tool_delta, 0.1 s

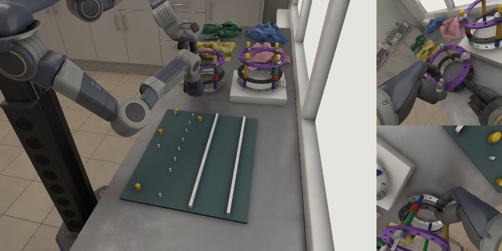R 27 588 1034, 19 31 93, -6 95 -30, 0, tips 15 39 123, 23 54 125, 6 53 126, -10 43 56, -22 42 51. L -22 499 1073, 0 100 0, -51 0 -86, 34, tips 15 -22 125, 24 -71 126, 6 -71 125, -10 -40 66, -22 -39 59. Base. Camera 641, -3 62 79, 100 4 0

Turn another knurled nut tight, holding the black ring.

R500500500500500500500t501525489i499491497m498476482r500499500l500500500 L500500500500500500498t500497500i500503500m500502500r500500500l500500500 B500500500
